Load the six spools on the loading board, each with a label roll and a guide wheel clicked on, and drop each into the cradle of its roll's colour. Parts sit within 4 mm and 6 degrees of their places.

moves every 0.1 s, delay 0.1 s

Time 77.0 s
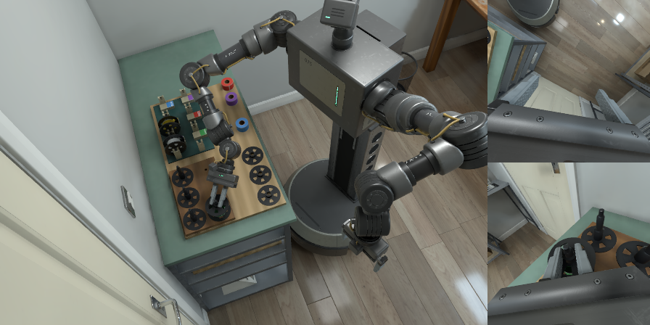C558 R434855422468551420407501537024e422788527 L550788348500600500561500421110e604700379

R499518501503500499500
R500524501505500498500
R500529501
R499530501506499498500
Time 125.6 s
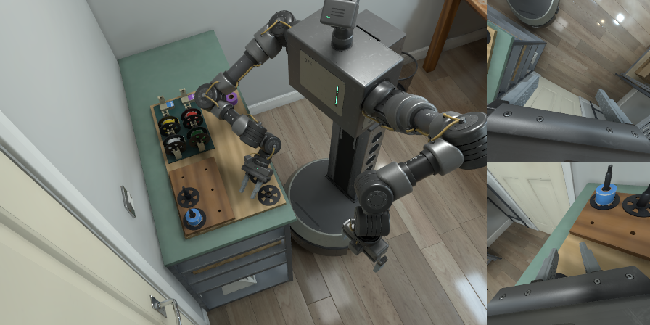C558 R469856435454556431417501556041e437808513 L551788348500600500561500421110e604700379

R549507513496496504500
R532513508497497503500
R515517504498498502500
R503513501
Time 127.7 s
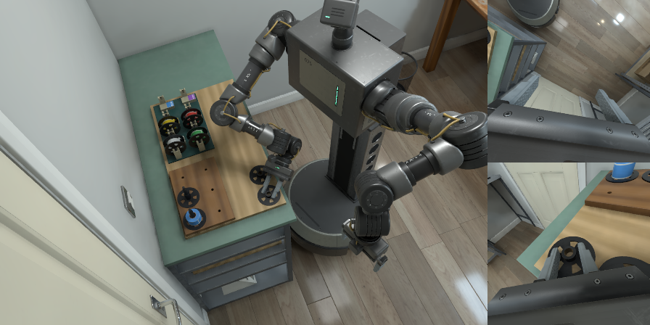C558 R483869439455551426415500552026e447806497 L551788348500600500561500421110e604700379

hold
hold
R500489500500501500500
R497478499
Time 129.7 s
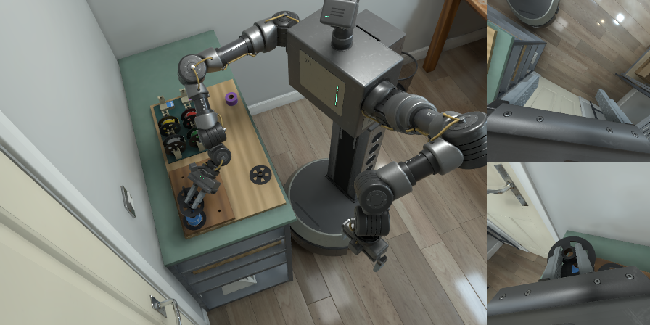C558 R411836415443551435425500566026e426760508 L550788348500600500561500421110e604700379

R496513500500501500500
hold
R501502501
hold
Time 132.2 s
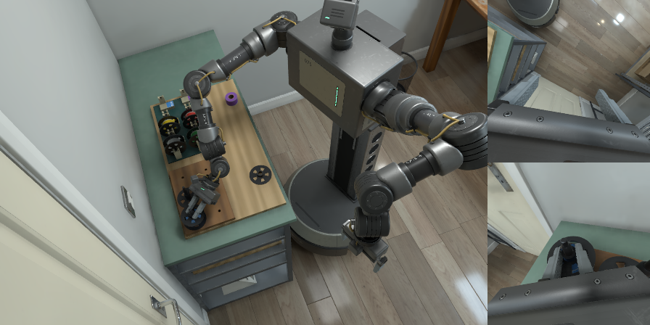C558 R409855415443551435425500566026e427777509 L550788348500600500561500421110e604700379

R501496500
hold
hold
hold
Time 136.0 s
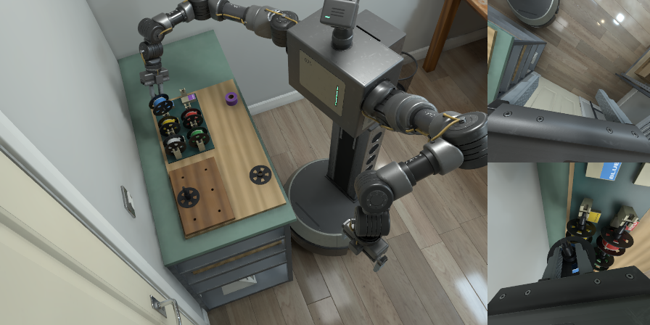C558 R370828541493588454579533552026e428763603 L550788348500600500561500421110e604700379

R490525541496513486500
R491529536496512486500
R494534523497510489500e488512478
R497536510499507493500e491515481
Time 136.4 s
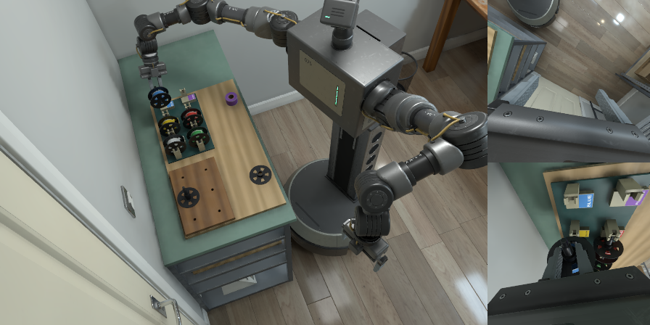C558 R366839557502586449592518535026e424767596 L551788349500600500561500421110e604700379

R500532503500503496500e495513486
R501525501e497511490
R501514500e499507496
R500506500e501504499
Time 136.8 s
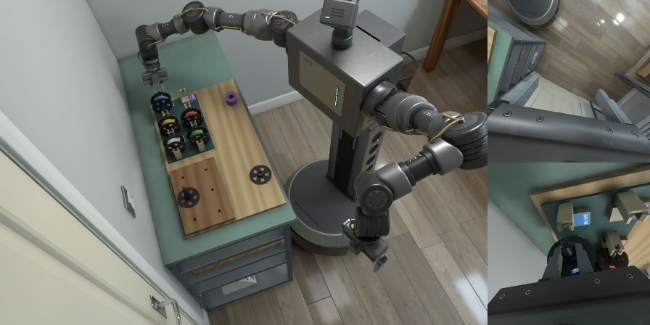C558 R366851559505586449594513531026e423771592 L550788348500600500561500421110e604700379

Re501501500
hold
hold
hold
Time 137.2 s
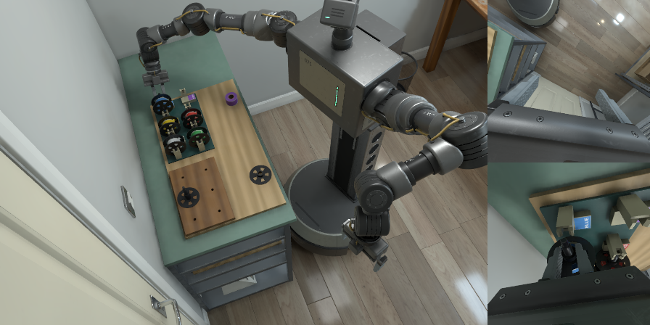C558 R365852559505586449594514531026e423772592 L550788348500600500561500421110e604700379

R501505500499500500500
R501510500
R501512500
R500510500
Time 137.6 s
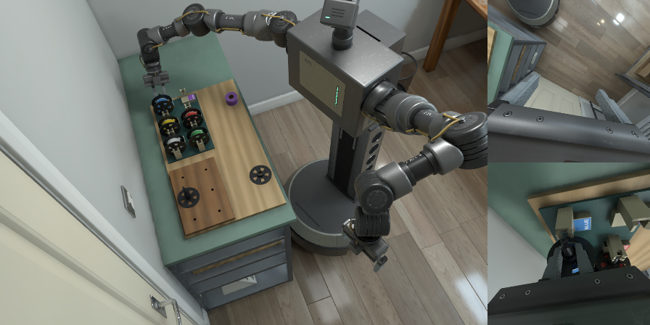C558 R366855559505585448594514531026e423774591 L550788348500600500561500421110e604700379

R500509500
R500509500
hold
R500502500
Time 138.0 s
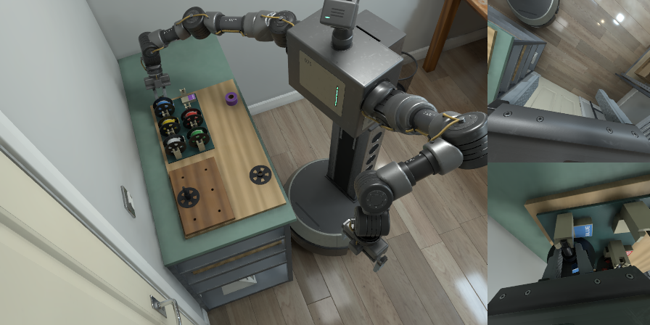C558 R366859558505585448594514531026e422776589 L550788348500600500561500421110e604700379

hold
hold
hold
hold
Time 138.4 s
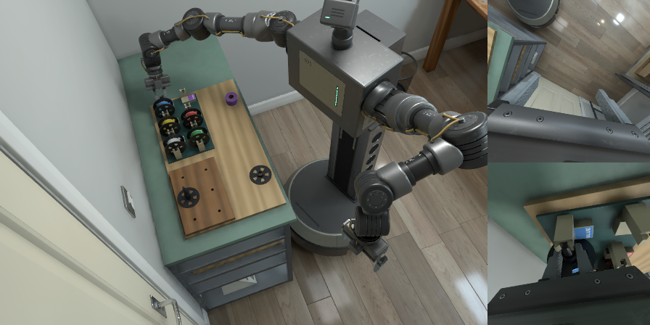C558 R366859558505585448594514531026e422776589 L550788348500600500561500421110e604700379

R500499500500501500515
hold
hold
R501500500
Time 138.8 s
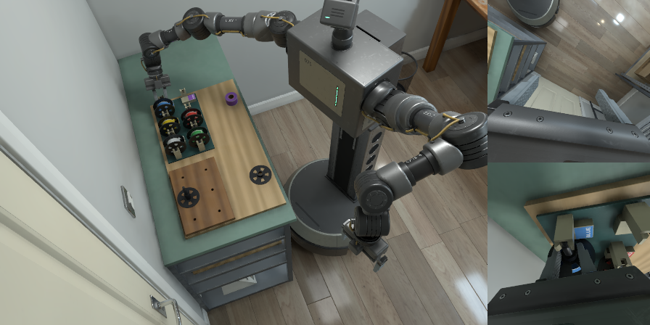C558 R365859558504585448594514530041e423776590 L550788348500600500561500421110e604700379

hold
hold
hold
hold
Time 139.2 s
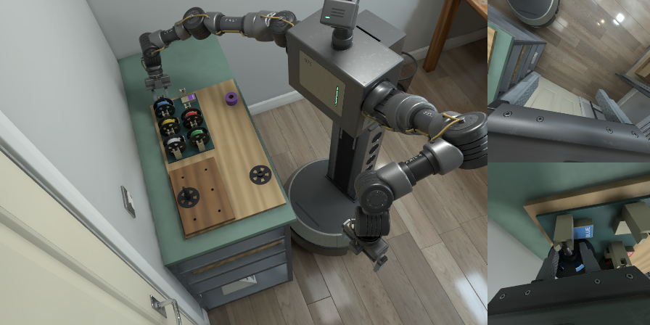C558 R366859558504585448594514530041e423776590 L550788348500600500561500421110e604700379

hold
hold
hold
R500491505
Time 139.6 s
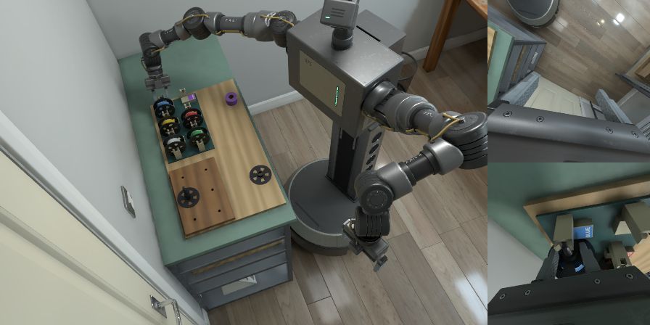C558 R366859558504585448594514530041e423776590 L550788348500600500561500421110e604700379

R499480511500499500500
R499473516500496502500
R500471516501492505500
R506478514501487507500
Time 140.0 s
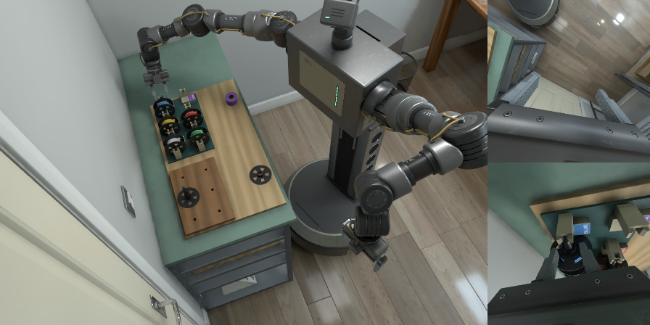C558 R365851563504586448593516534041e423770592 L550788348500600500561500421110e604700379

R513486509501484509500
R520493505502483510500
R524495503502482510500
R526497502502482509500
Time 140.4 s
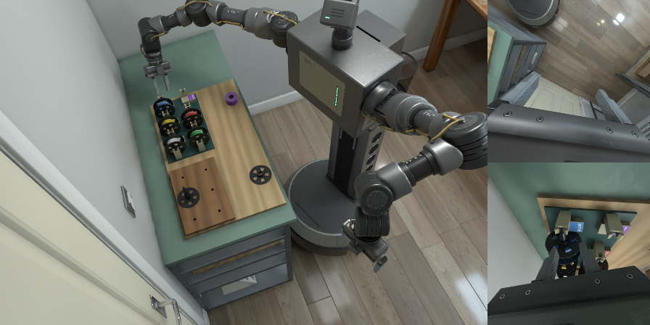C558 R371846566504587452581526553041e430766605 L550788348500600500561500421110e604701379

R526498502501482509503
R525499501501483510500
R525500502501483510507
R526501502502482510500
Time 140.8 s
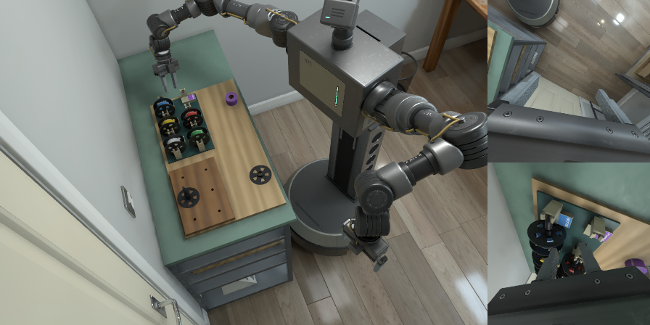C558 R381845567504589454561534572048e438764616 L550788348500600500561500421110e604700379

R526501502502482509503
R526502502501483509500
R526503502501483509503
R526504502502482510500
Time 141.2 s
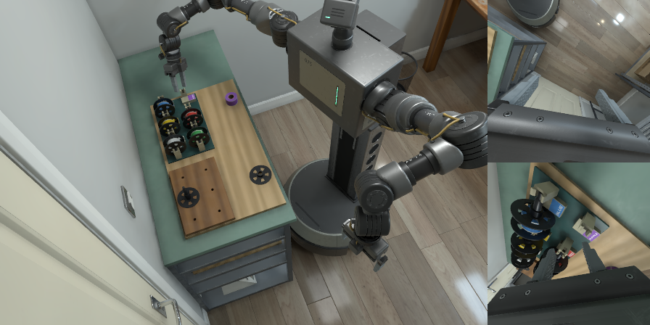C558 R392846568502590457536539585054e445763623 L550788348500600500561500421110e604700379

R526503502502482510504
R527503502501483509500
R527503502501483509503
R527504502502482510500
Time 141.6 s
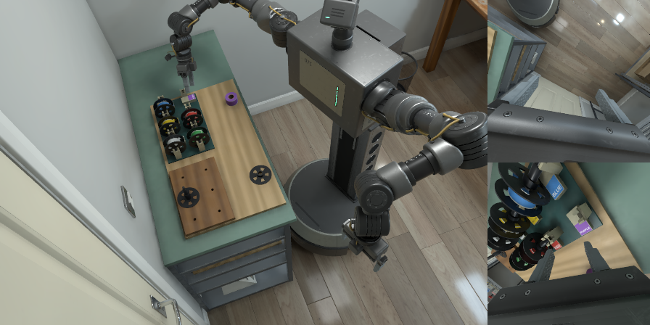C558 R403847569500592460508540591061e453762629 L550788348500600500561500421110e604700379

R527504502502482510503
R527503502501483509500
R527503501501483509504
R527503502502482510500
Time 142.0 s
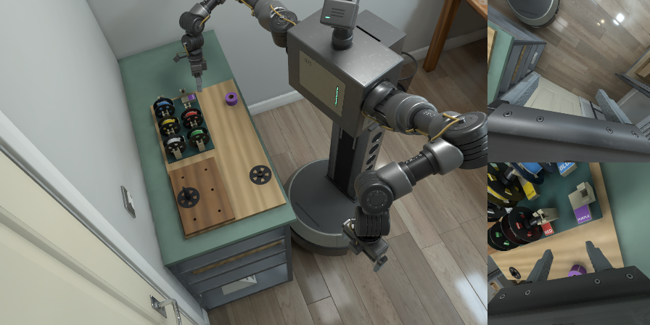C558 R414849570497592462479537591068e460761634 L550788348500600500561500421110e604700379

R527503502502482510503
R527503502501483510500e521499511
R527504502501483509500
R527503502501483509500
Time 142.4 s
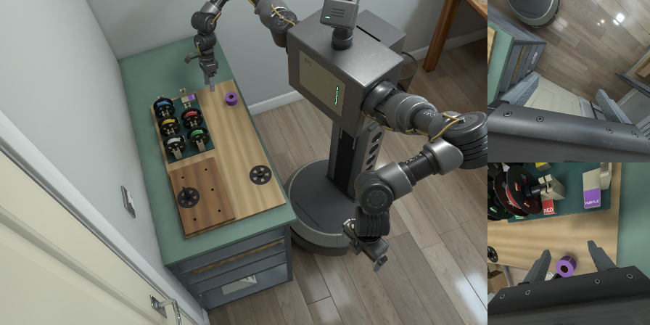C558 R425850571493592463453530583071e468759639 L550788348500600500561500421110e604700379

R528503502502482509500
R528502502502482510500
R528502502502483510500
R527503502501483510500
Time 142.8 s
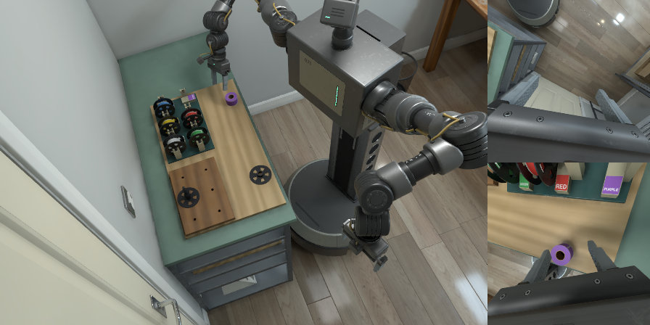C558 R436851572490592463430520568071e476757642 L550788348500600500561500421110e604700379

R526504502501482509500e523501508
R520508499502483509500
R512513496502483509500
R505515494501486508500
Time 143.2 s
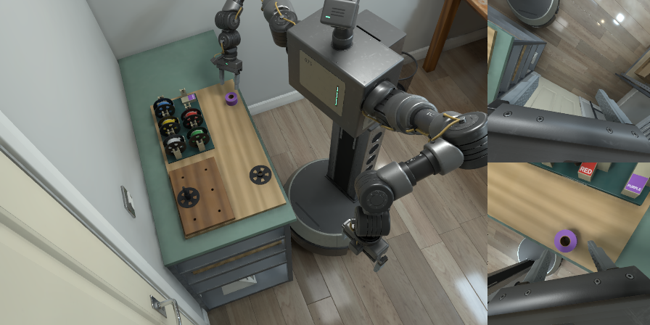C558 R445854572486592462413507549071e482758644 L551788349500600500561500421110e604700379

R500513495501489506500
R499508497
R500503498500497502500
hold
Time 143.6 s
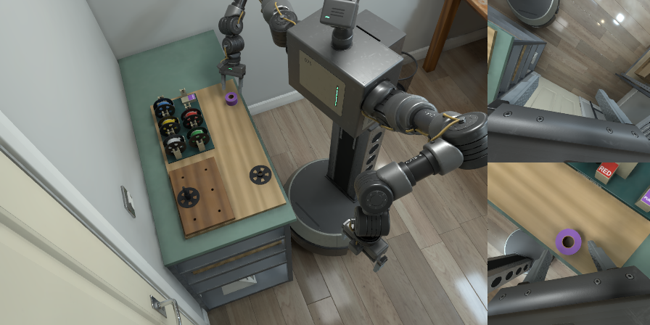C558 R446858570485591461407501538071e480760644 L550788348500600500561500421110e604700379

hold
hold
hold
R498506497
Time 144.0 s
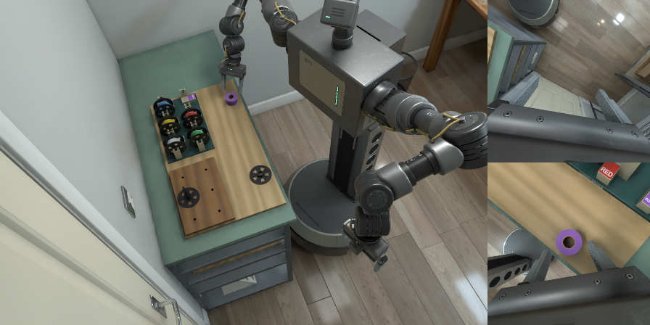C558 R446858570484591461407500537071e480760644 L550788348500600500561500421110e604700379

R497512494
R496517492
R496519492
R497517492e476503490
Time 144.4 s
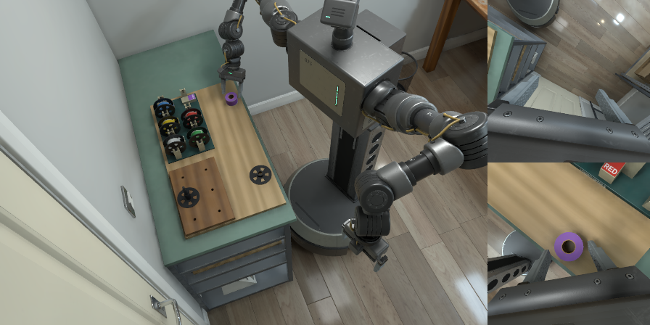C558 R445865567485591461407500537071e473763641 L550788348500600500561500421110e604700379

R497514494500501500500e478501490
R499508496
R500503499
hold
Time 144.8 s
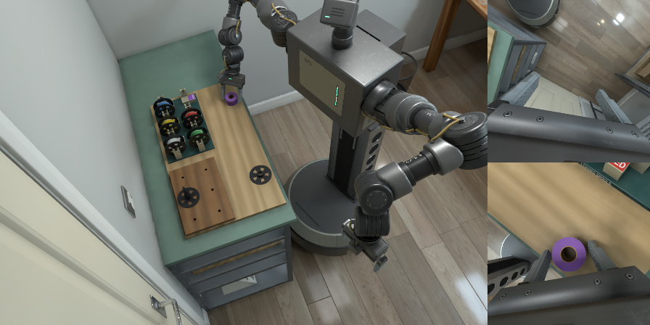C558 R444869565484591461407500537071e467763638 L550788348500600500561500421110e604700379

R500499501500500500481
R500500500
hold
hold
